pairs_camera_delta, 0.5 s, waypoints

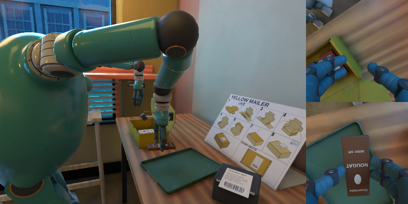R 32 172 702, -2 98 20, -15 -20 97, 37, tips 0 -27 145, 12 27 146, -12 27 146. L -91 10 1100, -3 98 21, 28 -19 94, 34, tips 0 26 145, 12 -25 146, -12 -25 146. Base. Camera 401, 3 -98 -20

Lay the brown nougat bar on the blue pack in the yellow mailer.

R: position x=-2 y=-33 z=+32 rotation rx=-0.6 ry=+20.6 rz=+4.2 grip=-15 thumb thumb_x=+0 thumb_y=+10 thumb_z=-3 index index_x=+0 index_y=-8 index_z=-1 middle middle_x=+0 middle_y=-8 middle_z=-2 | L: position x=+0 y=+0 z=+0 grip=-1 thumb thumb_x=+0 thumb_y=+0 thumb_z=+0 index index_x=+0 index_y=-1 index_z=+0 middle middle_x=+0 middle_y=-1 middle_z=+0 | base forward=+0 left=+0 turn_left=+0.0
